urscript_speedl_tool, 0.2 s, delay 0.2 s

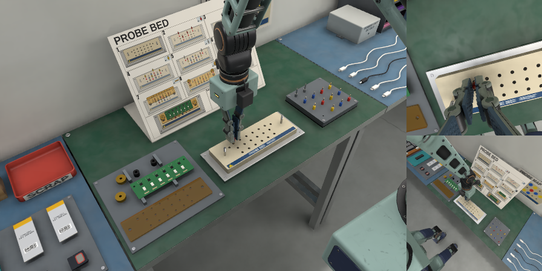R 47 625 596, 1 100 0, 83 0 56, 6. Base. Camera 690, -4 72 69, 100 5 0

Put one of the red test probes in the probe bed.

speedl(in_tool([0.000, 0.003, 0.032, 0.00, 0.00, 0.00]), a=5)
rq_move(255)
set_base([0.000, 0.000, 0.00])
